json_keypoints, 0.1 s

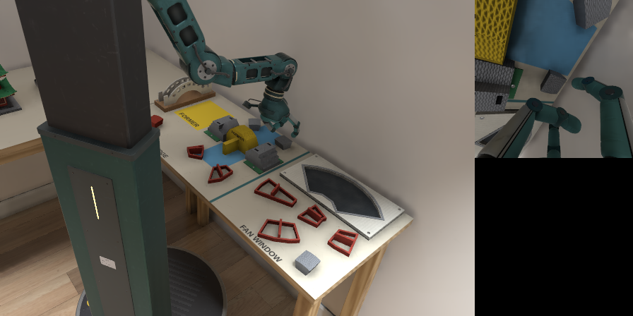R 401 -288 61, 34 -23 -91, 76 -50 41, 60, tips 0 30 107, 37 21 153, -37 21 153. Base. Camera -688 -501 759, 76 25 -60, 35 -93 6
{"arm": {"points": [360.3, -260.9, 170.9, 371.0, -268.3, 45.1, 431.7, -308.4, 77.9], "thumb": [0.0, 29.7, 106.7], "index": [36.7, 21.2, 152.5], "middle": [-36.9, 21.3, 152.8]}, "base": [0.0, 0.0, 0.000]}

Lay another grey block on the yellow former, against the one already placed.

{"arm": {"points": [360.3, -261.1, 166.1, 370.8, -268.4, 40.3, 431.7, -308.7, 73.2], "thumb": [0.0, 29.7, 106.4], "index": [36.9, 21.1, 152.7], "middle": [-37.1, 21.0, 152.8]}}
